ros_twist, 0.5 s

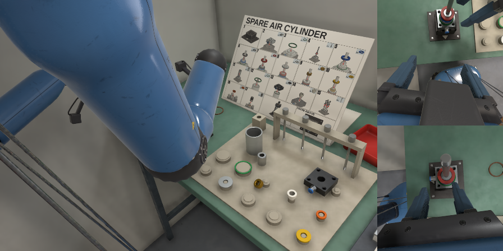R 475 104 911, 2 50 -87, 100 -3 1, 48. L 354 204 954, 46 -20 -86, -39 -92 0, 94. Base. Camera -8 -416 1431, 53 58 -61, 64 -75 -15

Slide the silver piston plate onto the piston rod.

right_twist: {linear: {x: -0.105, y: -0.221, z: 0.026}, angular: {x: 0.00, y: 0.00, z: -0.26}}
right_gripper: {position: 0.052}
left_twist: {linear: {x: 0.000, y: 0.000, z: 0.000}, angular: {x: 0.00, y: 0.00, z: 0.00}}
left_gripper: {position: 0.094}
cmd_vel: {linear: {x: 0.000, y: 0.000}, angular: {z: 0.000}}
